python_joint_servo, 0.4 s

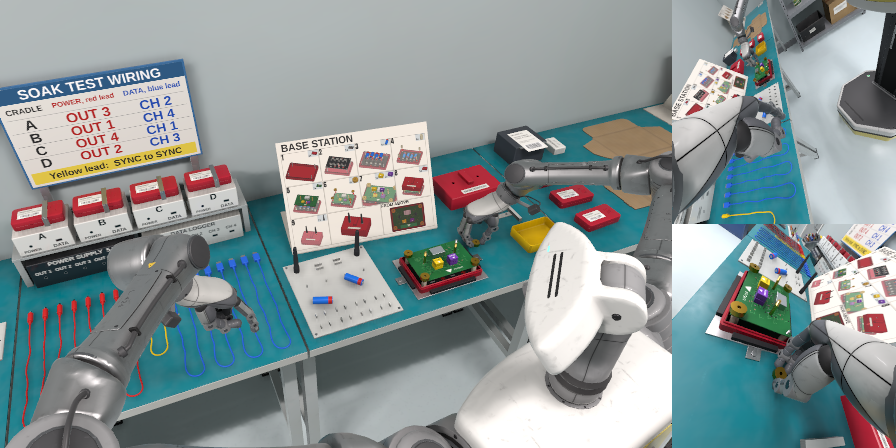R joints 68 86 -83 97 127 -42 -53, 602 -441 16, 0 -1 -100, 52 85 -1, 15, tips 16 33 134, 26 65 135, 7 63 135, -11 46 60. L joints 113 91 -101 117 134 -64 -49, 512 321 231, 0 14 -99, -6 99 14, 0, tips 27 -85 102, 31 -119 131, 6 -44 70, -11 -41 63. Torso joints 624. Base. Camera -113 455 998, 65 -40 -65, -54 -84 -1
right.servo_j([1.181, 1.494, -1.456, 1.685, 2.211, -0.726, -0.922])
right.gripper.move(0.015)
right.move_thumb(0.016, 0.033, 0.134)
right.move_index(0.026, 0.065, 0.135)
right.move_middle(0.007, 0.063, 0.135)
right.move_ring(-0.011, 0.046, 0.060)
left.servo_j([1.971, 1.592, -1.771, 2.049, 2.332, -1.114, -0.852])
left.gripper.move(0.000)
left.move_thumb(0.027, -0.085, 0.102)
left.move_index(0.031, -0.119, 0.131)
left.move_middle(0.006, -0.044, 0.070)
left.move_ring(-0.011, -0.041, 0.063)
torso.move(0.624)
base.move(0.000, 0.000, 0.000)

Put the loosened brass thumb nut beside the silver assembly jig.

right.servo_j([1.182, 1.496, -1.456, 1.687, 2.210, -0.726, -0.921])
right.move_thumb(0.016, 0.032, 0.134)
right.move_index(0.026, 0.065, 0.134)
right.move_middle(0.007, 0.063, 0.134)
right.move_ring(-0.011, 0.046, 0.061)
left.move_thumb(0.027, -0.085, 0.103)
left.move_middle(0.006, -0.043, 0.070)
left.move_ring(-0.010, -0.040, 0.064)
